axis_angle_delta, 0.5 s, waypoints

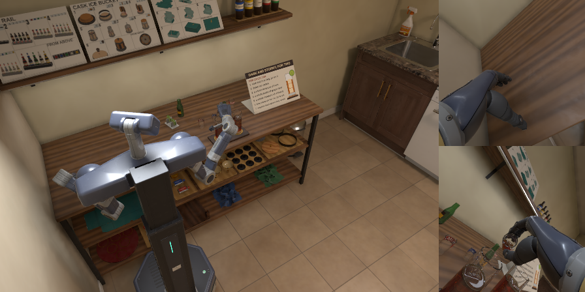R 409 -604 220, 71 -35 -61, 63 -8 77, 26, tips 17 25 124, 24 67 125, 6 66 125, -10 43 56, -22 42 51. L 379 311 63, 0 -4 -100, -100 4 -1, 96, tips 15 12 123, 21 -106 124, 4 -106 125, -13 -107 122, -28 -104 102. Base. Camera -966 129 1328, 66 -34 -67, -48 -88 -3

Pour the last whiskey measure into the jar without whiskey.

right position: -0.2 0.1 -0.2; rotation: -0.86 -0.51 -0.01 13.1; gripper: 1.1; thumb: 0.1 2.3 -0.7; index: -0.2 -1.2 -0.4; middle: 0.0 -0.9 -0.3; ring: 0.0 0.0 0.0; little: 0.0 0.0 0.0
left position: 0.0 0.0 -0.1; rotation: 0.47 -0.20 0.86 0.1
base: 0.0 0.0 0.0
